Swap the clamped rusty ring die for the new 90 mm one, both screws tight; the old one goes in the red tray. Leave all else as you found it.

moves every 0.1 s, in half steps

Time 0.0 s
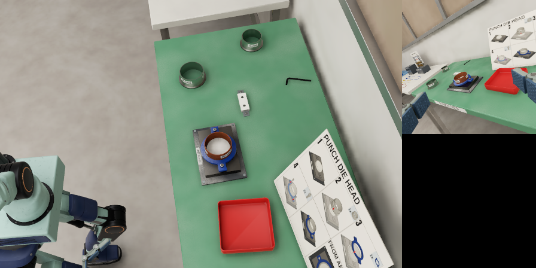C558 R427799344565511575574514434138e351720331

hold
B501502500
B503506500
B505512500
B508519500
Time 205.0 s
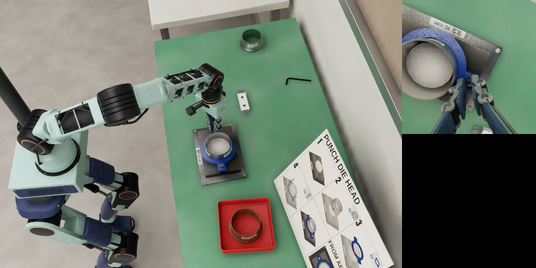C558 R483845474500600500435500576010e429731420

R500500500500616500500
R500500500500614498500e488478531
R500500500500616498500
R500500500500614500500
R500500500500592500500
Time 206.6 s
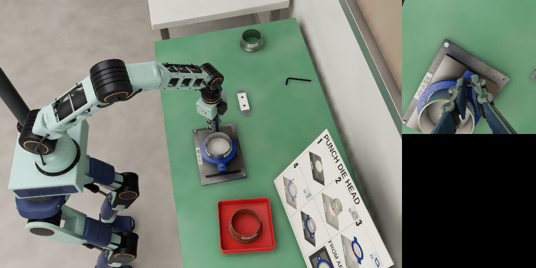C558 R483845474500600500556500583010e425724433

R500502500500514500500e500500500
R500502500500530500500
R498502500500548500500
R498502500500560500500
R498502500500566500500e495494519
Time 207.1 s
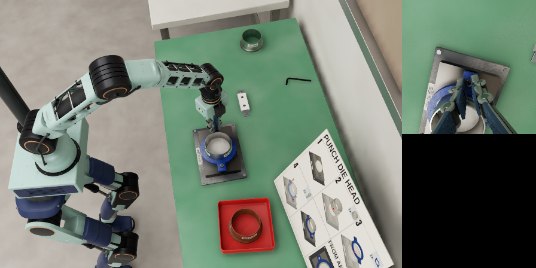C558 R483845474500600500580500560010e424723436

R498502500500568500500
R498502500500568500500
R498502500500564500500
R500502500500548500500
R500502500498530500500
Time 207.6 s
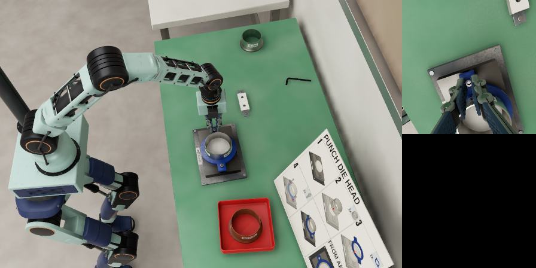C558 R483845474500600500600500506010e422721441

R500502500498524500500
R498502500500522500500
R498502500500522500500e498500500
R500500500500496500500
hold
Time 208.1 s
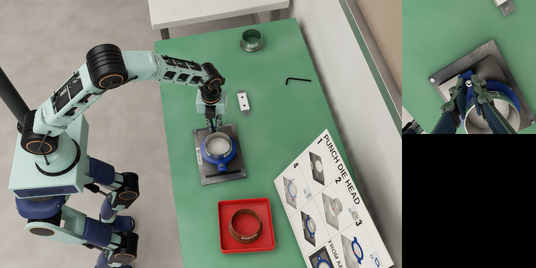C558 R483845474500600499600500491010e422721442

hold
hold
hold
R500500500500498500510
R500500500500498500505
hold
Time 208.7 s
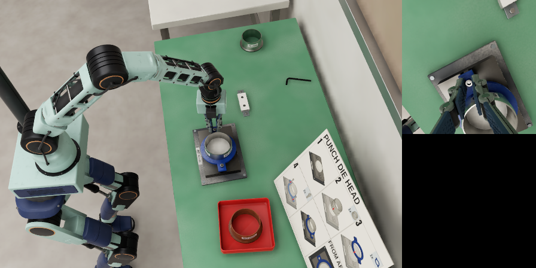C558 R483845474500600499600500494016e422721442

hold
hold
hold
R500484500
R500466500
R502448500
